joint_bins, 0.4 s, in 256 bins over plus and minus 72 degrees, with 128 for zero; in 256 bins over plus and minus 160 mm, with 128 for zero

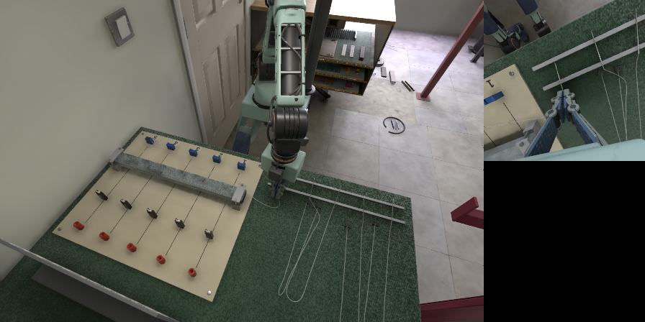R joints -20 24 -1 99 1 57 27, 492 158 23, 0 0 -100, 15 99 0, 1. Torso joints 236. Base. Camera 873 201 644, -58 -23 -78, -35 94 -2

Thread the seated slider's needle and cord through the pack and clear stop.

128 127 128 127 128 130 128 0 128 128 128 128
